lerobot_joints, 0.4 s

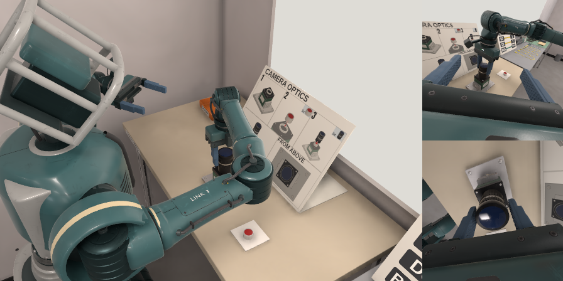R joints 91 -1 -87 73 -90 93 -12, 465 76 120, 0 0 -100, 100 -9 0, 57. L joints -12 32 50 142 -66 72 -31, 316 250 280, 59 -80 -7, -81 -59 -4, 110. Torso joints 382. Base. Camera 17 -680 854, 37 70 -60, 88 -48 -2
{"right_j1.pos": 90.8, "right_j2.pos": -0.6, "right_j3.pos": -87.2, "right_j4.pos": 72.8, "right_j5.pos": -90.1, "right_j6.pos": 92.8, "right_j7.pos": -11.7, "right_grip.pos": 52, "left_j1.pos": -11.9, "left_j2.pos": 32.4, "left_j3.pos": 49.6, "left_j4.pos": 141.9, "left_j5.pos": -66.4, "left_j6.pos": 72.2, "left_j7.pos": -30.6, "left_grip.pos": 100, "t1.pos": 382.1, "forward.pos": 0.0, "left.pos": 0.0, "turn_left.pos": 0.0}

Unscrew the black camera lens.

{"right_j1.pos": 90.9, "right_j2.pos": -0.6, "right_j3.pos": -87.3, "right_j4.pos": 72.7, "right_j5.pos": -90.0, "right_j6.pos": 92.8, "right_j7.pos": 42.3, "right_grip.pos": 52, "left_j1.pos": -11.9, "left_j2.pos": 32.4, "left_j3.pos": 49.6, "left_j4.pos": 141.9, "left_j5.pos": -66.4, "left_j6.pos": 72.2, "left_j7.pos": -30.6, "left_grip.pos": 100, "t1.pos": 382.1, "forward.pos": -0.1, "left.pos": 0.0, "turn_left.pos": 0.0}
